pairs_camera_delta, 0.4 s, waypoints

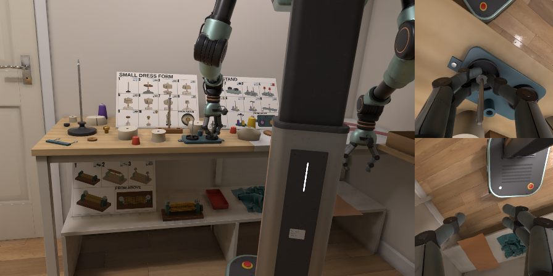R 562 108 1154, -6 96 27, -99 -9 10, 59, tips 0 -39 145, 12 38 146, -12 38 146. L 19 -15 1386, -5 96 27, -74 15 -66, 4, tips 0 11 145, 12 -11 146, -12 -9 146. Base. Camera 1151, 6 -96 -27

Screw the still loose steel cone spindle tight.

R: position x=+0 y=+0 z=+0 grip=+1 thumb thumb_x=+0 thumb_y=+0 thumb_z=+0 index index_x=+0 index_y=+0 index_z=+0 middle middle_x=+0 middle_y=+0 middle_z=+0 | L: position x=-1 y=-2 z=+1 rotation rx=-1.8 ry=+32.3 rz=+9.6 grip=-4 thumb thumb_x=+0 thumb_y=-29 thumb_z=-18 index index_x=+0 index_y=+24 index_z=-12 middle middle_x=+0 middle_y=+21 middle_z=-11
